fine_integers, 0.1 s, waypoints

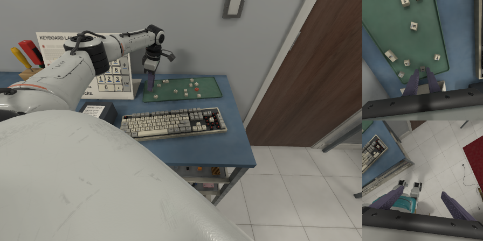R 314 -200 1265, 0 0 -100, 0 -100 0, 128. L 504 598 881, -13 19 -97, -82 -58 0, 25. Base. Head 41 49. Camera 129 51 1336, 50 44 -75, 66 -75 0
31429,-20004,126515,-31414,-2,-8,12800,50425,59841,88112,-26820,13903,3126,2485,0,0,0,7197,8494

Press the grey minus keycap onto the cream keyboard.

31436,-20018,126518,-31414,-2,-6,12800,50466,59782,86982,-26782,13968,3007,2485,21,-7,-2,7165,8470
